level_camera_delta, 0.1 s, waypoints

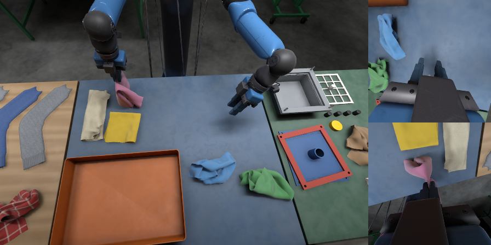R -237 555 422, -9 100 -1, -100 -9 -2, 6. L 223 563 301, -35 92 -19, 1 21 98, 31. Base. Camera 704, 5 92 39, 100 -6 0

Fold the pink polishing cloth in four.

R487503501500500500494 L500501500499499500500 B500500500
